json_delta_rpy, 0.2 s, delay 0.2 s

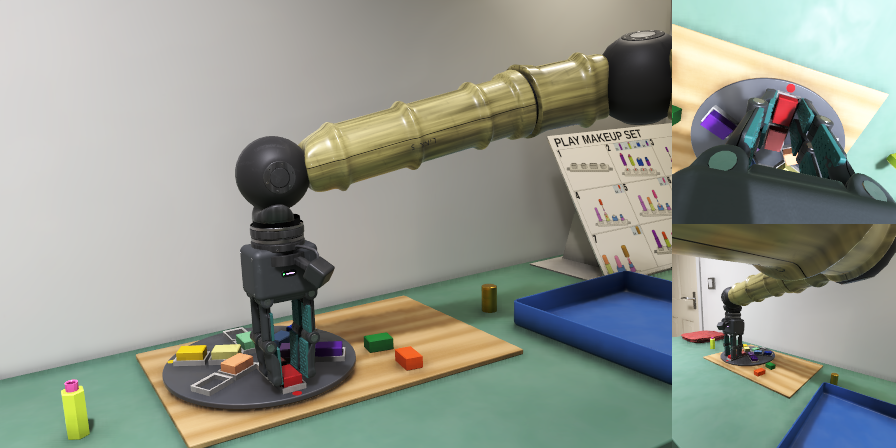R 784 94 50, 0 0 -100, 18 98 0, 30. Camera 142 492 371, 78 -59 -20, -61 -79 -5

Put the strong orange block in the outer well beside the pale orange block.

{"arm": {"position": {"x": -9.2, "y": -33.4, "z": 14.6}, "rotation": {"roll": 0.0, "pitch": -0.1, "yaw": -1.8}, "grip": 0.33}}
